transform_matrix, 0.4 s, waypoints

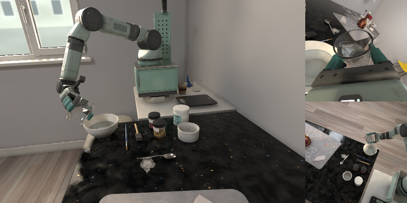R 465 -364 146, 87 44 -24, 47 -55 69, 79. Camera 1116 -165 416, -93 12 -36, 14 99 -4
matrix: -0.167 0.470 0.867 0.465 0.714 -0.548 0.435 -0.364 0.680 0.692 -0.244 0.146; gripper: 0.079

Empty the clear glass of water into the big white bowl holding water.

matrix: -0.253 0.359 0.898 0.463 0.814 -0.423 0.398 -0.362 0.523 0.832 -0.185 0.147; gripper: 0.069
